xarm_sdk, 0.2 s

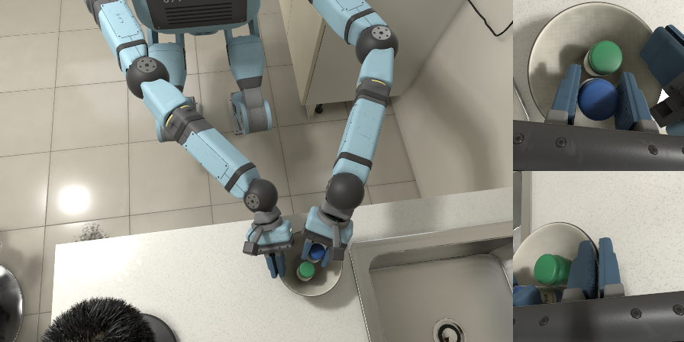R 919 115 70, 86 13 -50, -5 -94 -33, 6. L 901 201 91, 54 -32 -78, -47 -88 4, 36. Camera 1045 25 965, -38 8 -92, 14 99 3
right.set_servo_cartesian([919.4, 115.1, 69.6, -146.3, -53.0, -31.2])
right.set_gripper_position(58)
left.set_servo_cartesian([900.7, 201.2, 91.5, 177.1, -38.8, -26.5])
left.set_gripper_position(326)

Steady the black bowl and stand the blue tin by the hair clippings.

right.set_servo_cartesian([919.6, 115.2, 69.2, -146.1, -53.0, -31.4])
right.set_gripper_position(56)
left.set_servo_cartesian([894.2, 207.6, 130.5, 177.1, -38.7, -26.4])
left.set_gripper_position(246)
